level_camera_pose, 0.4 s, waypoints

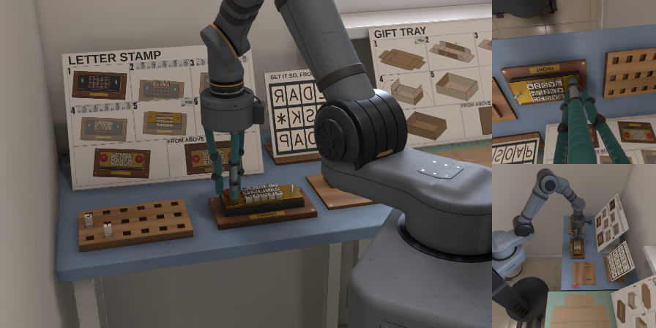R -42 598 1162, 0 100 1, -64 1 -77, 26. Base. Camera 658, -1 43 91, 100 2 0
R489649541500600501436501423026 B500500500

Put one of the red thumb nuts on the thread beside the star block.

R490649541500600501440500420040
